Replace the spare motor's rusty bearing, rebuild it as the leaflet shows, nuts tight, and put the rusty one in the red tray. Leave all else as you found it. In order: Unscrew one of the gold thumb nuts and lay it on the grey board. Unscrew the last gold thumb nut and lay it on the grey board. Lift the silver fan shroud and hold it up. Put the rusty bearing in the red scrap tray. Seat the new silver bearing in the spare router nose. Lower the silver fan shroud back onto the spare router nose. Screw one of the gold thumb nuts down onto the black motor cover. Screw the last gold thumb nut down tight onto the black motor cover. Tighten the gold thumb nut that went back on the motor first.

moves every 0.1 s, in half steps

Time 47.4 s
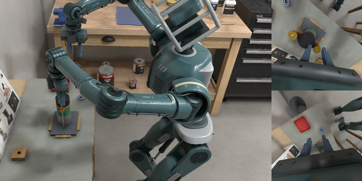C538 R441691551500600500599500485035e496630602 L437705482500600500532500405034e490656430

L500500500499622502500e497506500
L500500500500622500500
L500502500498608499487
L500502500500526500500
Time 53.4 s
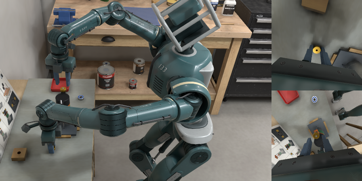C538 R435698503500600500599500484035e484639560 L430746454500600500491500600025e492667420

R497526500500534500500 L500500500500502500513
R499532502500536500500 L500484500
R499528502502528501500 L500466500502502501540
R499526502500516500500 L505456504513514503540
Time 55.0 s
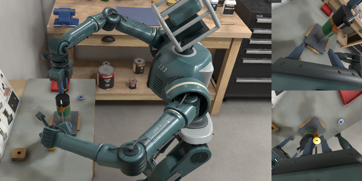C538 R435706503500600500520500598025e479648564 L437731470493560580591471529080e509686400

R500500500498376499500 L503502548542532553500
R500500500498376499500e495510503 L503502545539526550500
R500500500498376499500 L502500537531520543500
R500500500498376499500 L501500520519510527500
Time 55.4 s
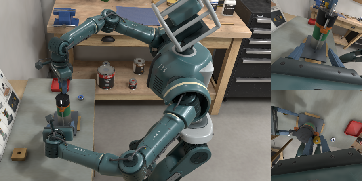C538 R435706503500600500437500577025e478650565 L437731478492536593600499509080e510699402

R500500500498376499500 L501500508
R500500500498376499500
R500500500498376499500 L500500500
R500500500498376499500
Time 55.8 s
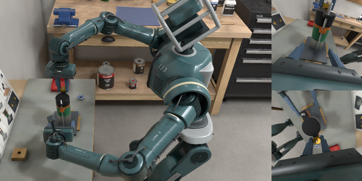C538 R435706503499600500401499511025e477653566 L437731478492534594600500508080e511700402

R500500500498376499500
R499500502500376497500e497508497
R499500502500378497500
R499500502501378498500
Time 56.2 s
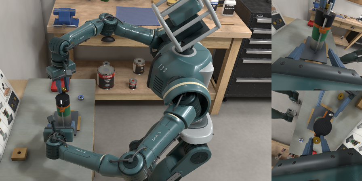C538 R435706503500600500436500423025e476656566 L437731478492534594600500508080e511700402

R497498500501376498500
R497498500501376498500
R497500500500376500500
R497498500500376500500
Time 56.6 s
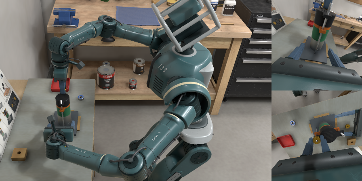C538 R435706503500600500520500402025e475658566 L437731478492534594600500508080e511700402

R497498500500384500500
R498500499500426500500
R498500499500470500500
hold
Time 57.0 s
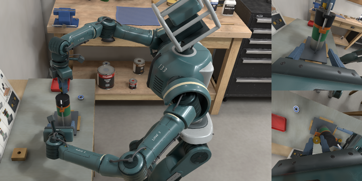C538 R435706503500600500560500420025e475659566 L437731478492534594600500508080e511700402

hold
R498500499500550500514e504490501
R498500499500600500509
R500498500500624500500
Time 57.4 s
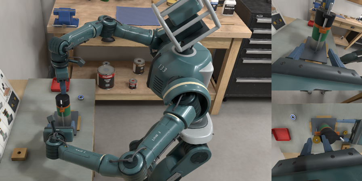C538 R435706503500600500520500402034e475658566 L437731478492534594600500508080e511700402

R500500500500624500500
R500500500500624500500
R500500500500624500500
R500500500502624501500
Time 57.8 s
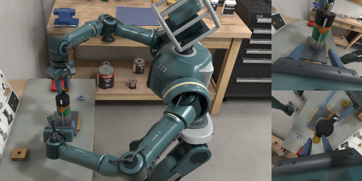C538 R435706503500600500437500423034e476657566 L437732478492534594600500508080e511700402

R500500500502624501500
R500500500500624500500e506484500
R500500500500624500500
R500500500500624500500
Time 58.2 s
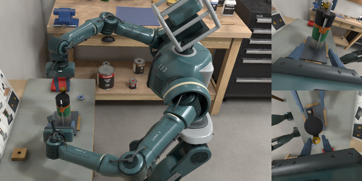C538 R435706503500600500400500500034e477654565 L437731478492534594600500508080e511700402

R500500500502624501500
R500498500502622501500
R501500498500622500500
R500500500500624500500
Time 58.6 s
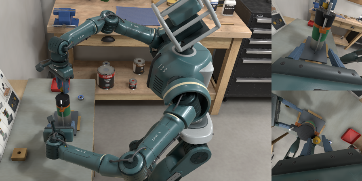C538 R435706503500600500436500577034e478652565 L437731478492534594600500508080e511700402

R500500500502624501500e510480495
R500500500502624501500
R501500498502624501500
R500500500500624500500
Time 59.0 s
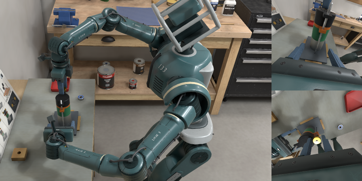C538 R435706503500600500520500598034e479648564 L437731478492534594600500508080e511700402

R500500500500624500500
R500500503500624500500
R500500500502624501500
R500500500502624501500
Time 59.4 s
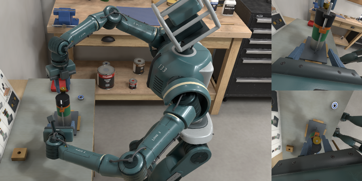C538 R435706503500600500589500546034e481645563 L437731478492534594600500508080e511700402

R501500498500624500500e512478486
R500500500500624500500
R500498500500608500487
R500500500500524500500
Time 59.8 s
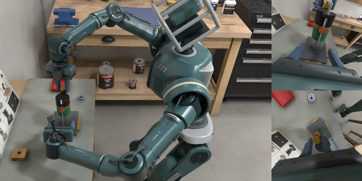C538 R435706503500600500596500470026e483641560 L437731478492534594600500508080e511700402

R500500500500434500500
R499500502500386500500
R499500502500376500500
R499500502498376499495
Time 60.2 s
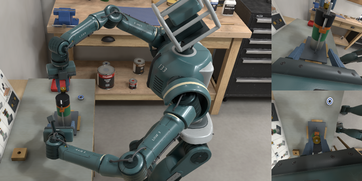C538 R435706503500600500588500547025e481644562 L437731478492534594600500508080e511700402

R499500502498376499500
R499500502500376500500
R499500502500376500500
R499500502500376500500e495512503
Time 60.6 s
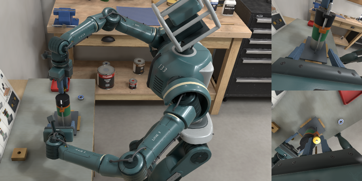C538 R435706503500600500520500598025e479648564 L437731478492534594600500508080e511700402

R497500500500376500500
R497500500500376500500
R497500500498378499500
R498500499498378499500
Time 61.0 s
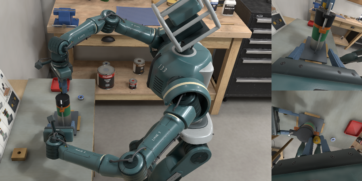C538 R435706503500600500446500584025e478651564 L437731478492534594600500508080e511700402

R500500500497376500500
R500500500499376502500
R500500500500376500500e497506503
R500500500500376500500
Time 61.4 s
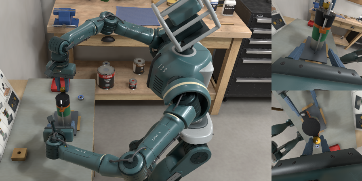C538 R435706503500600500400500500025e477653565 L437731478492534594600500508080e511700402

R499500502500376500500
R499500502498376499500
R499500502498376499500
R499500502500376500500
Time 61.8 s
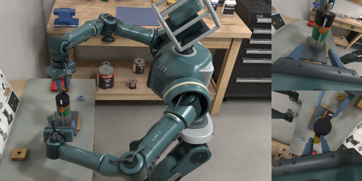C538 R435706503500600500437500423025e476656566 L437731478492534594600500508080e511700402

R497500500500376500500
R497500500500376500500
R497500500500376500500
R497500500500376500500e500502497
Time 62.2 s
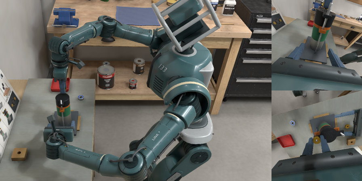C538 R435706503500600500520500402025e475658566 L437731478492534594600500508080e511700402

R497500500500384500500
R498500499500426500500
R498500499500470500500
hold
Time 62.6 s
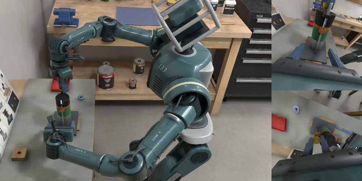C538 R435706503500600500561500420025e475659566 L437731478492534594600500508080e511700402

hold
R498500499500550500514
R498500499500600500509
R498500499502624501500
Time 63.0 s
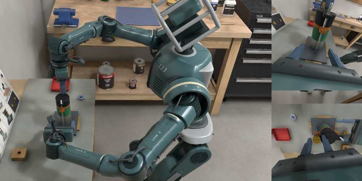C538 R435706503500600500520500402034e475658566 L437731478492534594600500508080e511700402

R500500500502624501500
R500500500500624500500
R500500500500624500500
R500500500500624500500e506486502
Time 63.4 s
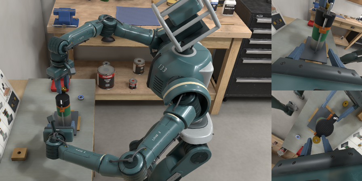C538 R435706503500600500446500416034e476657566 L437731478492534594600500508080e511700402

R500500500502624501500
R502500501502624501500
R501500498500624500500
R500500500499624502500
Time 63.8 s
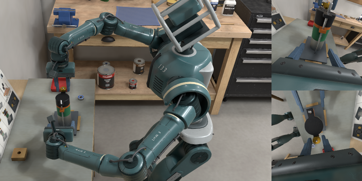C538 R435706503500600500400500500034e477654565 L437731478492534594600500508080e511700402

R500500500500624500500
R500500500500624500500
R500500500502624501500e507482495
R500500500502624501500
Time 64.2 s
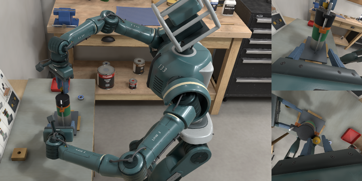C538 R435706503500600500437500578034e478652565 L437731478492534594600500508080e511700402

R500500500500624500500
R500500500500622500500
R500500500500622500500
R501500498502624501500
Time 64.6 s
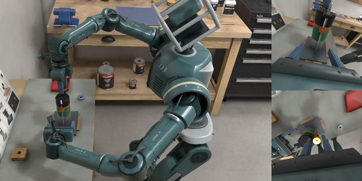C538 R435706503500600500520500598034e479649564 L437731478492534594600500508080e511700402

R501500498502624501500e511480491
R500500500500624500500
R499498502500624500500
R500500500500624500500
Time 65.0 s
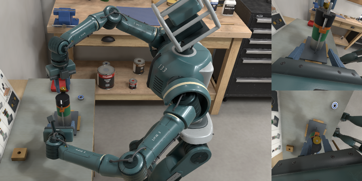C538 R435706503500600500589500546034e481645563 L437731478492534594600500508080e511700402

R500500500500624500500
R502500501500624500500
R502500501501608498487
R500500500501526498500e504496493
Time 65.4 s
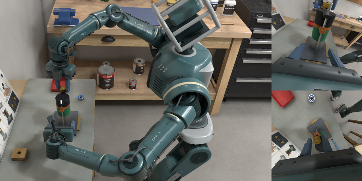C538 R435706503500600500596500470028e482642561 L437731478492534594600500508080e511700402

R498500499500434500500
R500500500499386502500
R500500500498376499500
R500500500498376499495
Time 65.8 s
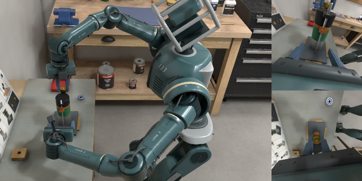C538 R435706503500600500589500546025e481644562 L437731478492534594600500508080e511700402

R500500500500376500500
R500500500500376500500
R500500500498376499500e495510506
R500500500498376499500
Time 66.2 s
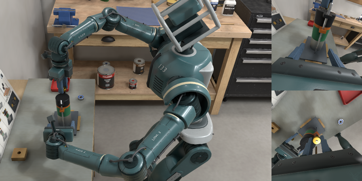C538 R435706503500600500520500598025e479648564 L437731478492534594600500508080e511700402

R500500500498376499500
R500500500498376499500
R500500500498376499500
R500500500497376500500
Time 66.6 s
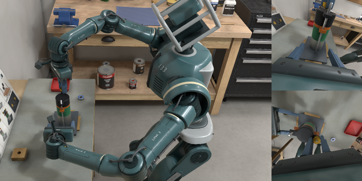C538 R435706503500600501437500578025e478651565 L437732478492534594600500508080e511700402

R500498500497376500500
R500500500498376499500
R500500500500376500500
R500498500500376500500e497508500
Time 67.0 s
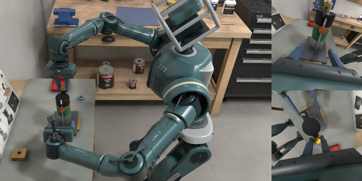C538 R435706503500600500401500511025e477654566 L437731478492534594600500508080e511700402

R499498502498376499500
R499498502498376499500
R499498502500376500500
R499498502500376500500
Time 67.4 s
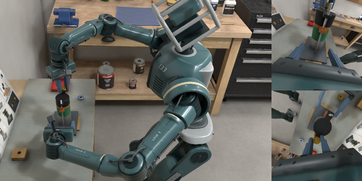C538 R435706503500600500429500430025e476656566 L437731478492534594600500508080e511700402

R497498500500378500500
R497498500500376500500
R497498500500376500500e500502497
R497498500500376500500
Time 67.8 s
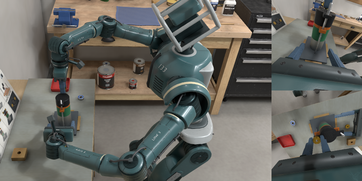C538 R435706503500600500509500400025e475658566 L437731478492534594600500508080e511700402

R498498499500384500500
R498498499500426500500
R498498499500470500500
hold
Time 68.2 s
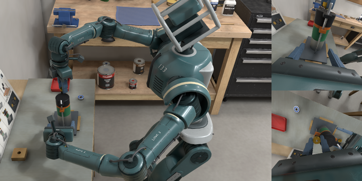C538 R435706503500600500561500420025e475659566 L437731478492534594600500508080e511700402

hold
R498498499499550502514
R498498499499600502509
R500500500500624500500
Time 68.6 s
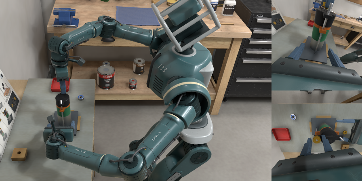C538 R435705503500600500520500402034e475658566 L437731478492534594600500508080e511700402

R500502500500624500500
R500500500500624500500
R500500500502624501500e506486500
R500500500500624500500
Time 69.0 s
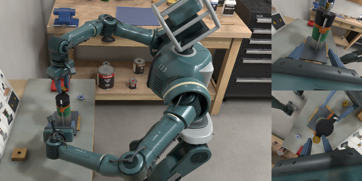C538 R435705503500600500437500422034e476657566 L437732478492534594600500508080e511700402

R501500498500624500500
R500500500500624500500
R500500500502624501500
R500500500500624500500e505484497
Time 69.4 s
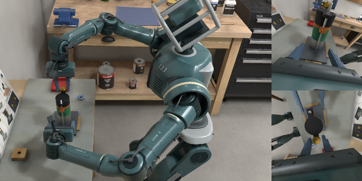C538 R435705503500600500400500500034e477655565 L437731478492534594600500508080e511700402

R500500500500624500500
R500500500500624500500
R500500500500624500500
R500500500502624501500
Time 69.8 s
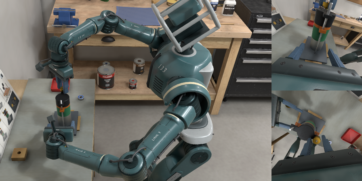C538 R435705503500600500437500578034e478652565 L437731478492534594600500508080e511700402

R500500500502624501500
R501500498500624500500
R500500500500624500500
R500500500500622500500e509478492
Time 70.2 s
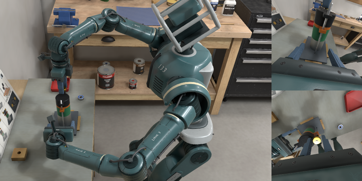C538 R435705503500600500520500598034e479649564 L437731478492534594600500508080e511700402

R500500500502622501500
R500498500502624501500
R502500501500624500500
R500500500500624500500
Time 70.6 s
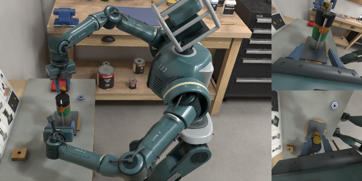C538 R435705503500600500583500556034e481645563 L437732478492534594600500508080e511700402

R500500500500624500500
R500500500500624500500
R502500501500608500487
R500500500501524498500
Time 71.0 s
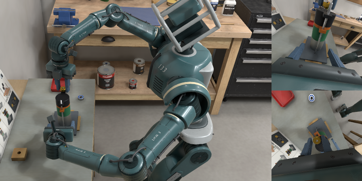C538 R435705503500600500596500471027e483642561 L437731478492534594600500508080e511700402

R500500500500434500500
R500500500498386499500
R500500500498378499500
R500500500500376500495
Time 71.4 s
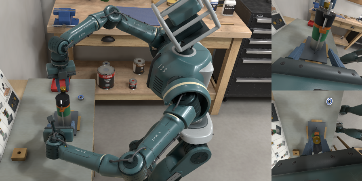C538 R435705503500600500589500546025e481645562 L437732478492534594600500508080e511700402

R500500500500376500500
R500500500498376499500e493512505
R500500500498376499500
R500500500500376500500
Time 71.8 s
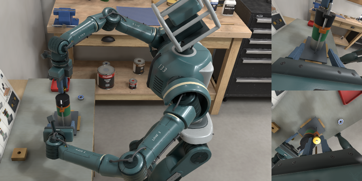C538 R435705503500600500520500598025e479648564 L437731478492534594600500508080e511700402

R500500500500376500500
R500500500498376499500
R500500500498376499500
R500500500498376499500
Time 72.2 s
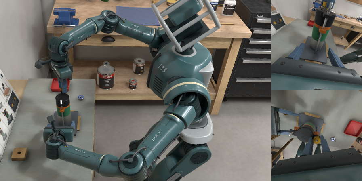C538 R435705503500600500437500578025e478651565 L437731478492534594600500508080e511700402

R500500500498376499500
R500500500498376499500e497508503
R500500500498376499500
R500500500498376499500
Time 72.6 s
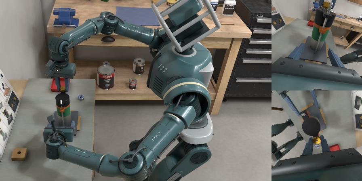C538 R435705503500600500401500511025e477653565 L437732478492534594600500508080e511700402

R500500500498376499500
R500500500498376499500
R499500502500376500500
R499500502500376500500
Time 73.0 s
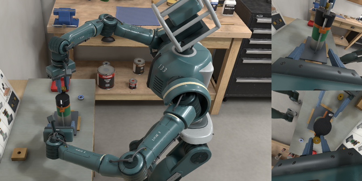C538 R435705503500600500437500422025e476656566 L437731478492534594600500508080e511700402

R497500500500376500500
R498500499500376500500
R498500499500376500500e498502496
R498500499500376500500
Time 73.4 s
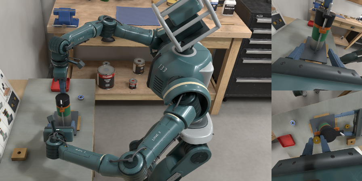C538 R435705503500600500520500402025e475658566 L437731478492534594600500508080e511700402

R498500499500384500500
R498500499500426500500
R498500499500470500500
hold
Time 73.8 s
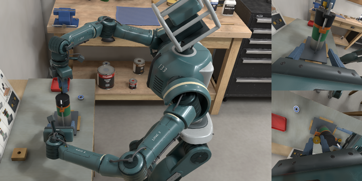C538 R435705503500600500560500420025e475659566 L437731478492534594600500508080e511700402

hold
R498500499500550500514
R498500499500600500509
R500500500500624500500
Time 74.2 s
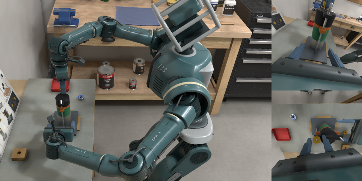C538 R435705503500600500520500402034e475659566 L437732478492534594600500508080e511700402

R500500500500624500500
R500500500500624500500
R500500500502624501500e506484500
R500498500502624501500
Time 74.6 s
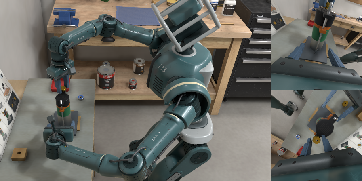C538 R435705503500600500437500422034e476657566 L437731478492534594600500508080e511700402

R500500500500624500500
R500500500500624500500
R500500500500624500500
R501500498500624500500
